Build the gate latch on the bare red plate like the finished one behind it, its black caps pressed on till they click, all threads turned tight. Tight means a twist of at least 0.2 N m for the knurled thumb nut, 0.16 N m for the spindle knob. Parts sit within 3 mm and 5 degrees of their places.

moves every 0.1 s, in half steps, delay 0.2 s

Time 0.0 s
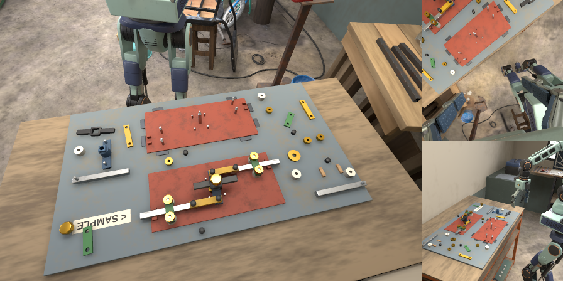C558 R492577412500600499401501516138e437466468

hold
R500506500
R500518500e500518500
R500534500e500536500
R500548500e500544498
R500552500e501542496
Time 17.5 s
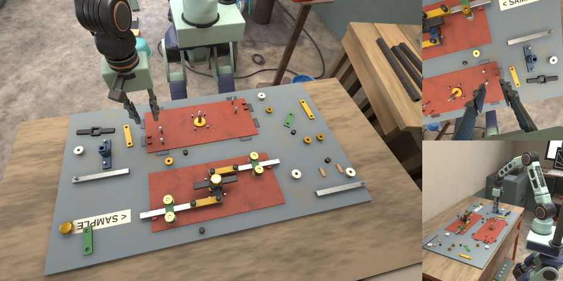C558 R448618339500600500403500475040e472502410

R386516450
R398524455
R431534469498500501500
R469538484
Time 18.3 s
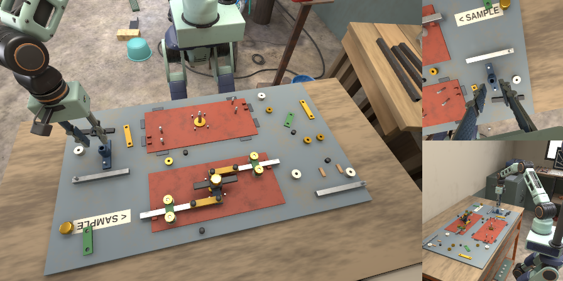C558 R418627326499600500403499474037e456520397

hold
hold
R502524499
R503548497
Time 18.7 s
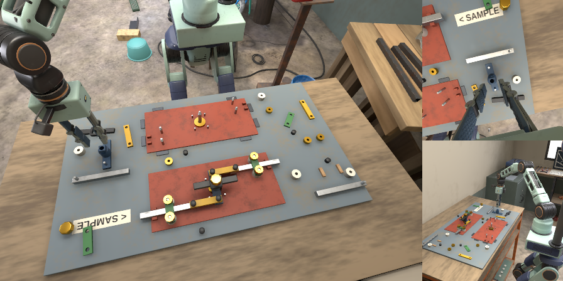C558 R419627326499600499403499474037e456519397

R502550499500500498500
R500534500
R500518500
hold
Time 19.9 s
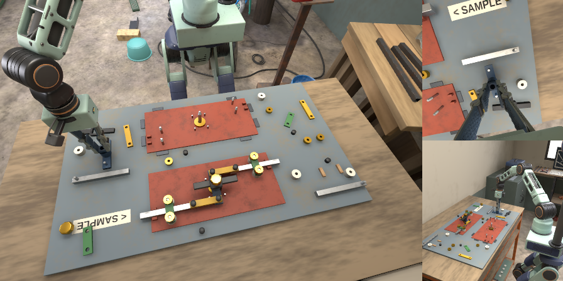C558 R419636326500600500403500474019e455524394

hold
R507480504
R520460509
R550446522
R580444535500502500500
R599448542
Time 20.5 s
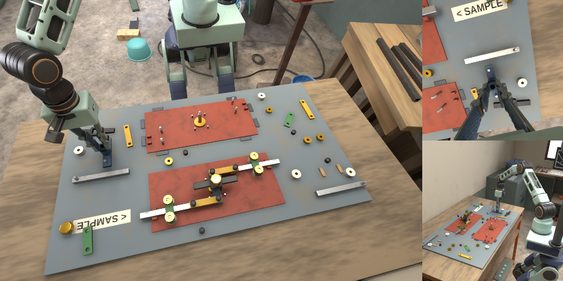C558 R422631327500600499403499474019e459517398

R606456546
R608466548
R610468549502502499500
R612472549
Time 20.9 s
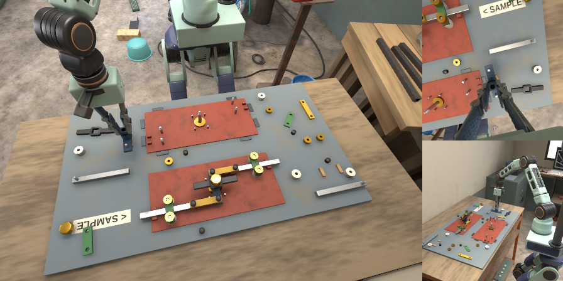C558 R444621337499600499403499475019e471503409

R612476549500502500500
R612480549500502500500
R612484549502502499500
R606492548502502499500
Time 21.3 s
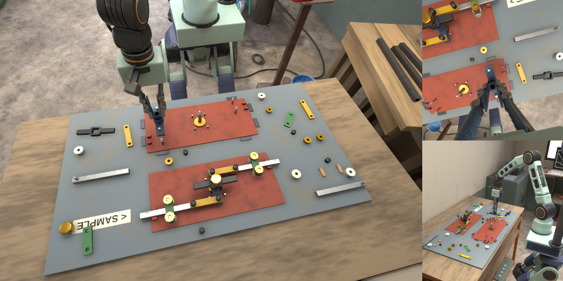C558 R468616347499600498403498476019e483494420

R593500543
R565512530
R536518515
R514514503
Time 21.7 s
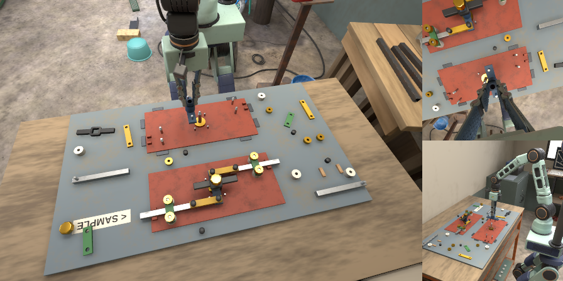C558 R490615357499600499403499477019e489491427

hold
hold
R500498500
hold
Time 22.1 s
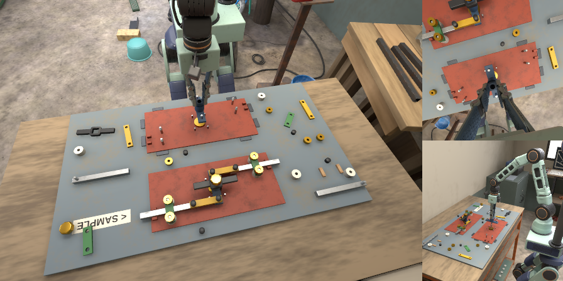C558 R493618358500600499403499477019e489491426

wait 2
R500502500
R500506498
R500514498
R500522500
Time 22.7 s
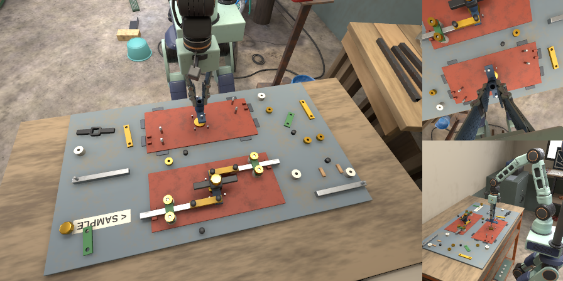C558 R493619358500600499403499477019e489492425

R500524502
R500526500
R500536500
R500546500
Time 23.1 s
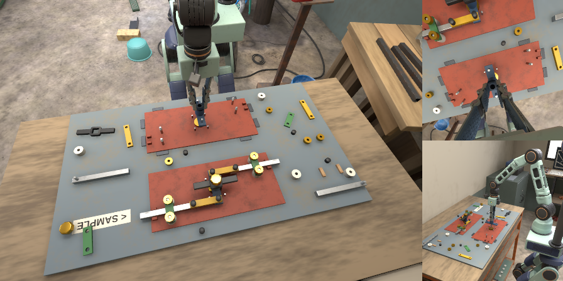C558 R493624358500600499403499477019e489493421

R500540502
R500528502
R500512500
hold
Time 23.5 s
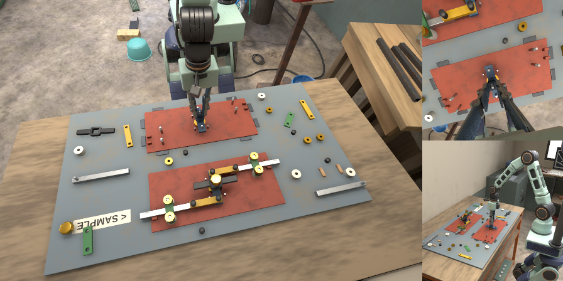C558 R493633358500600499403500477019e489496416

R500500500
R500500500500502500500
hold
hold
R500502500500500500510
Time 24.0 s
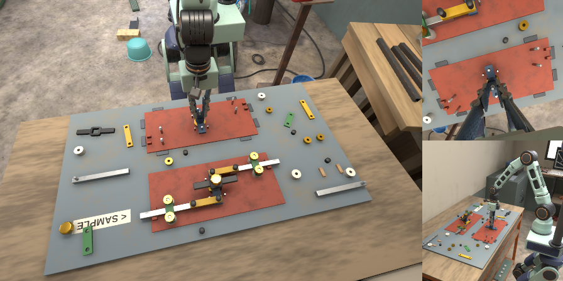C558 R493633358500600499402500478019e489496415

R500502500500500500507
hold
hold
hold
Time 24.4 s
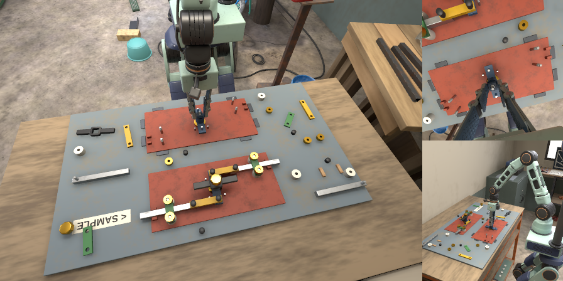C558 R493634358500600499402500478027e489496415

hold
R500478500
R505456497500500500503
R529448480
R556454462500500500507
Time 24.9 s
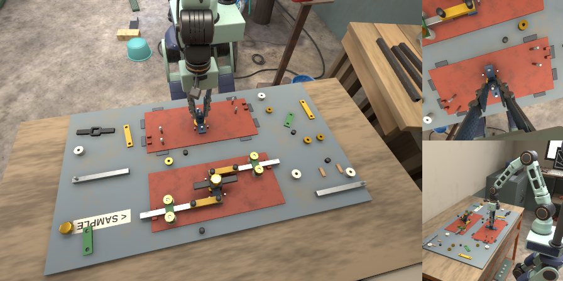C558 R493631358500600499402500478027e489495418

R580468447
R597484439500498500504
R606496433
R606502433500500500504
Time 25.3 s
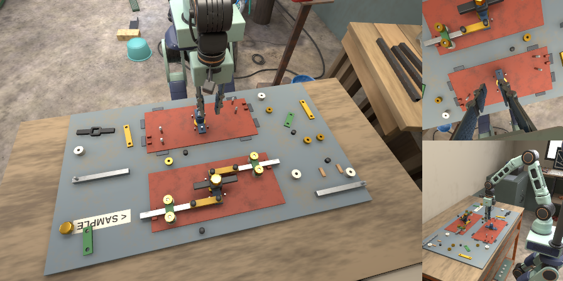C558 R506622349500600499402500478036e495497415

R604506434
R602508434
R602512434
R604516432
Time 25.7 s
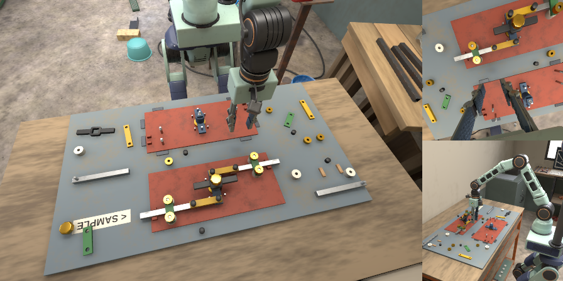C558 R529622335499600500402499478043e506506403

R602520434
R600522435499500498503
R597528439
R585532444
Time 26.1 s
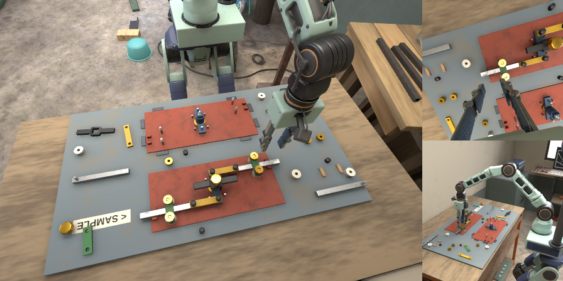C558 R552626321499600500402499478043e518523391

R556534462
R530530478
R511516490
hold
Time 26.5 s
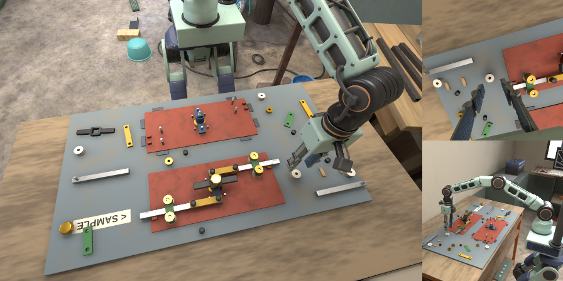C558 R567633311500600501402500478046e527540385

R499500498
hold
hold
hold
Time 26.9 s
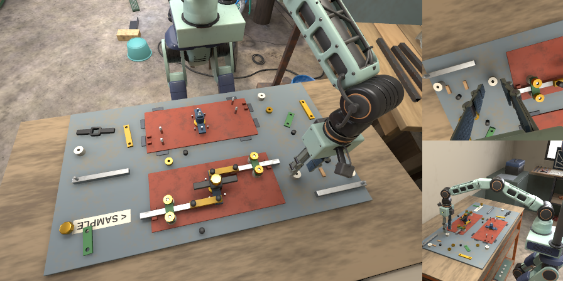C558 R568634310500600500402500478046e527540385

R500522500500498502500
R499544498
R500550498
R500536498498500500500
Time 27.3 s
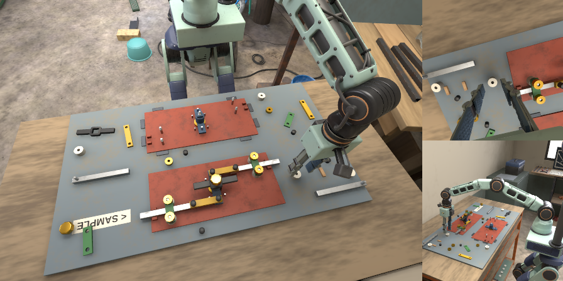C558 R568639310499600500403499477046e527543384

R500520500
hold
hold
R500500500500500500469
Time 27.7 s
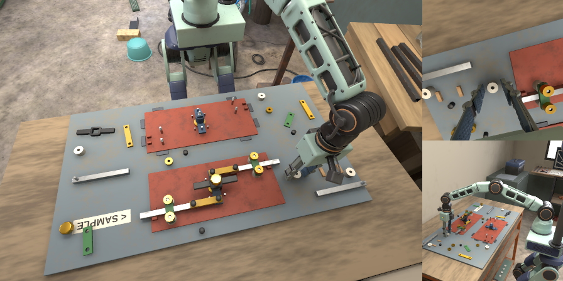C558 R568644310500600499403499477046e528545383

hold
hold
hold
hold
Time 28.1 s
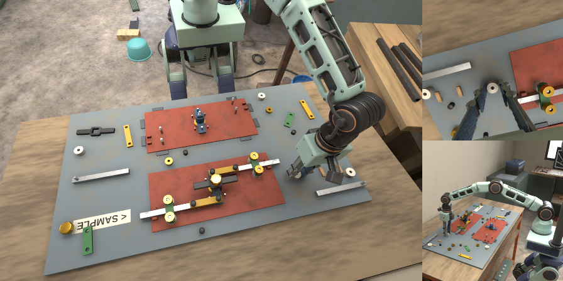C558 R568644310500600499403499477026e528545383

hold
hold
hold
R495478503
R485454505500502500500
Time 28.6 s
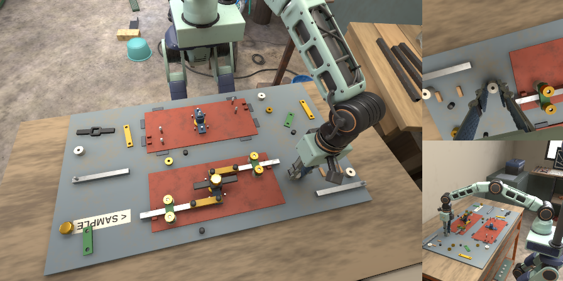C558 R568644310500600499403499477026e528545383

R452438511500504500500
R419440520502506500500
R397446525502506499500
R384460528502508500500e428420528
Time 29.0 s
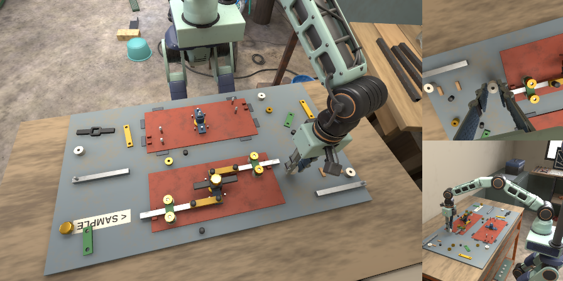C558 R558633312500600498402499480026e521531387

R382474530502510500500e430432529
R380480529502508500500
R380486529502508500500
R376490530501508502500
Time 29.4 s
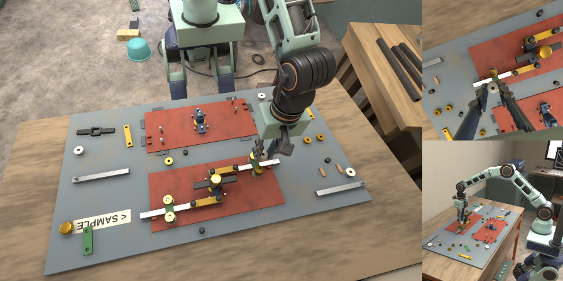C558 R533626319500600499401500486026e506516393

R375494532501510502500
R378496531500510500500
R378500531500508500500
R378504529502508500500
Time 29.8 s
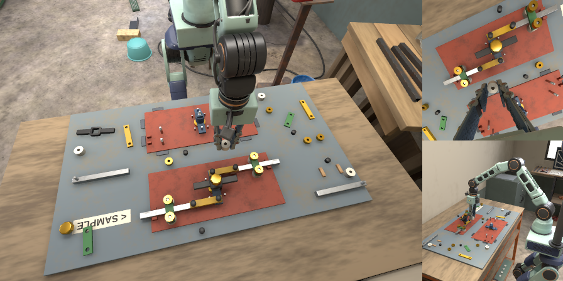C558 R506624325500600499400500493026e494507400

R378508529502508500500
R380514531500508500500
R386518529500508502500
R399524525501508502500
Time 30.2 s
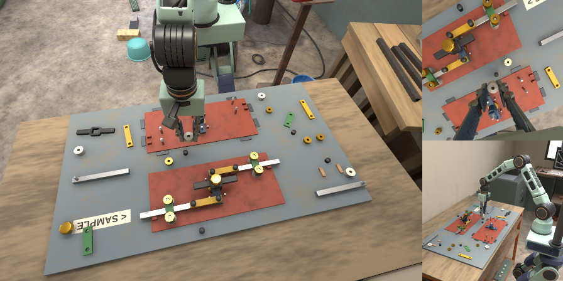C558 R479626332500600499400500498026e483504403

R430530516
R463528508500502500500
R485518503
hold
